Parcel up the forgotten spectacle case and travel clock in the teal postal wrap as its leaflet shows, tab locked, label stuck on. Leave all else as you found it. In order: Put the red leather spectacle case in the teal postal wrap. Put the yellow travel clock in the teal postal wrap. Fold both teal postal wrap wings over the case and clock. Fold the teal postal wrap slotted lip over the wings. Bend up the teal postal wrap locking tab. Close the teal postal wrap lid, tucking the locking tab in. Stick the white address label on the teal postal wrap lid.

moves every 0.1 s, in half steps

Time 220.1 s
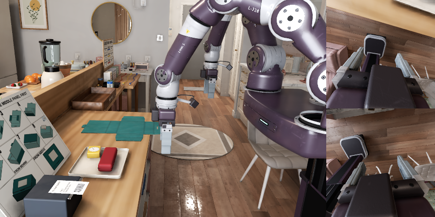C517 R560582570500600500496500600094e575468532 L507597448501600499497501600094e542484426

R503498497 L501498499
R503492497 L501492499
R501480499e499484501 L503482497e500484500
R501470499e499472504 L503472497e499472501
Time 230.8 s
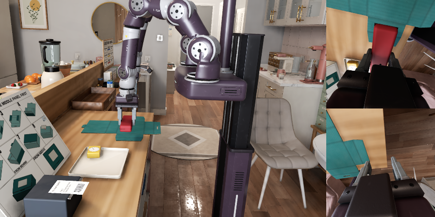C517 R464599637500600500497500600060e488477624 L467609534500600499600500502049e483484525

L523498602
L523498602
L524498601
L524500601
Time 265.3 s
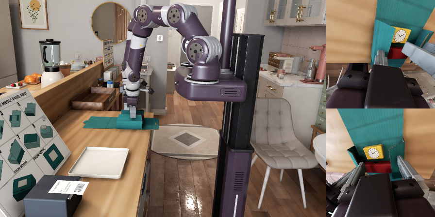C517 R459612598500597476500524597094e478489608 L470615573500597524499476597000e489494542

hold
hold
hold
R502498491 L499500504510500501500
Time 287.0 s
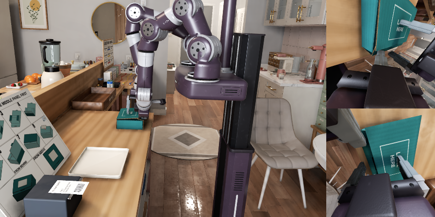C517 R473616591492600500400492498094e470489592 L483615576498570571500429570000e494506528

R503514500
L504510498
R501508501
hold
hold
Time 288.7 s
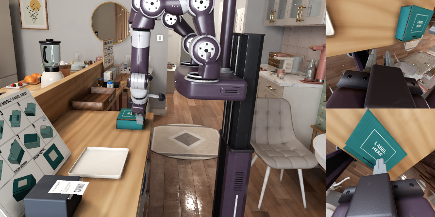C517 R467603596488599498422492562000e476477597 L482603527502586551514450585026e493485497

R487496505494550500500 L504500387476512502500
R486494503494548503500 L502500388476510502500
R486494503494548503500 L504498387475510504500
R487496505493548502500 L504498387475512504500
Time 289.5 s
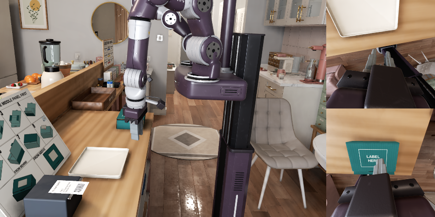C517 R460602598485599499484498599000e477476598 L482602478502598521531479593026e493477473

R494496503496526502500e499498501 L502498388475512504500e496494472
R499496501497514500500 L502496388475512504500
R500498503 L498492392475512507500
L492492403472514510500
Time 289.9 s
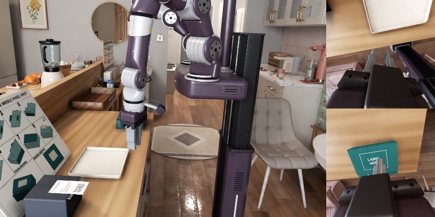C517 R459602598485599499498500600000e477476599 L481601454499600505540496592026e496476463

L479488426470516518500
Re500498500 L467482453471520525500e536502525
Re499500501 L463478463471522525500e563516553
Re499500501 L468476467471520525500e579532568
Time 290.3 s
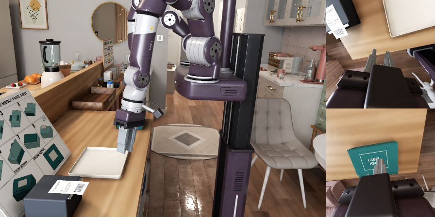C517 R459602598485599499498500600000e477476599 L474599441483597485551522583026e503477466

Re496500502 L470476470470518524500e581542569
Re496502502 L470478470471518522500e570548559
L472484463471524528500e539534520
Re499500499 L475492450470532538500e510520468
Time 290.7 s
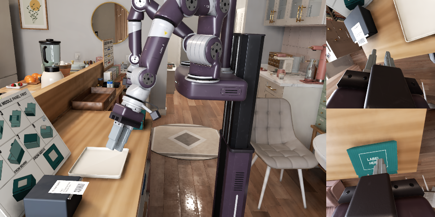C517 R460602599485599499498500600000e476476599 L467594434462587469556549567026e516485476

L479498446473536544500e499524431
L484500444474538546500e505542418
L489500447474540546500
L494498451475540548500
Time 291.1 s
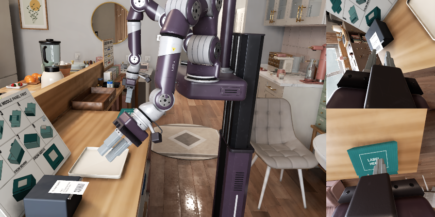C517 R459602598485599499497500600000e476476599 L462595422428563471551576540026e517493461

L494496451475540548500
L495498452475540548500
L495498455476540546500
L498498458476538543500
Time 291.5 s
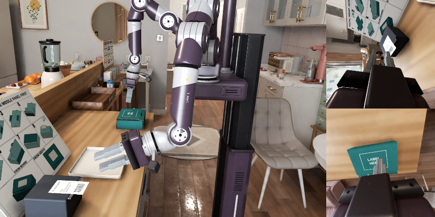C517 R459602598485599499497500600000e476476599 L460594412405530489528595513026e524514445

L502500469482528535500
L503500481488518525500
L502498491492508514500
hold
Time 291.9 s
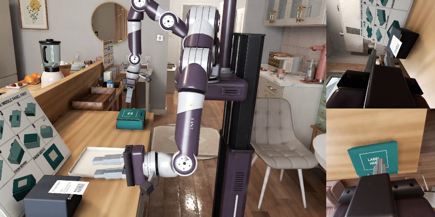C517 R459602598485599499497500600000e476476599 L459594407401511503511599500026e526528439

hold
L503496500500500500500
L503498500
hold
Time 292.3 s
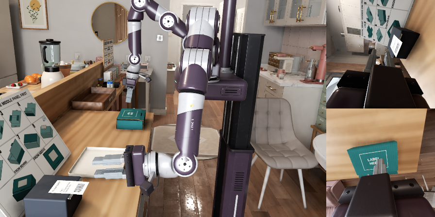C517 R459602598485599499497500600000e476476599 L459594407401510503510599500026e526529438

hold
R503498503 L503496503
R504498504 L504496504
hold
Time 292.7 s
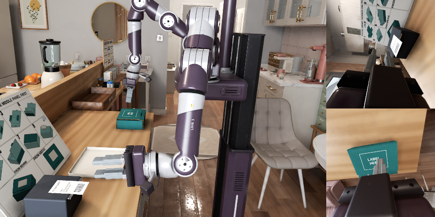C517 R459601598485599499497500600000e476475599 L460594407401510503510599500026e526529438

hold
L499518504
L493542507
L488558508500502500500
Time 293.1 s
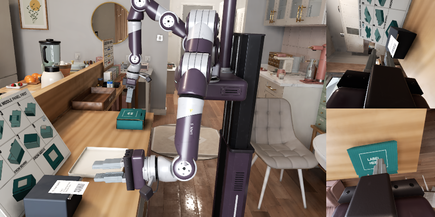C517 R460601598485599499497500600000e476475599 L459599407401510503510599500026e525533438

L486562506
L480550506
L475530507
L471514505
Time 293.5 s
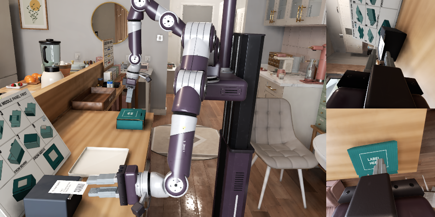C517 R459601598485599500497500600000e476475599 L454610408401510504510600500026e522544439

L472504504
L485498502
hold
hold
